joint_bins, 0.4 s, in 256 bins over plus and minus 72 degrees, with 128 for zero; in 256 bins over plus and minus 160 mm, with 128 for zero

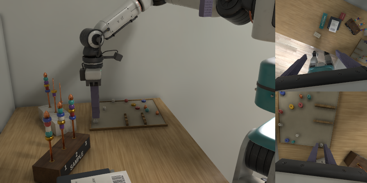R joints 18 101 -48 95 -81 60 31, 307 -585 46, 0 0 -100, 57 82 0, 25. L joints 130 2 -92 77 -50 98 -103, 369 -51 403, 0 0 -100, 0 -100 0, 128. Torso joints 382. Base. Camera 770 158 416, -63 -71 -32, -75 66 0

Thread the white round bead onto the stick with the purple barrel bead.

127 125 128 127 126 126 129 49 128 128 128 128 128 128 128 255 128 128 128 128
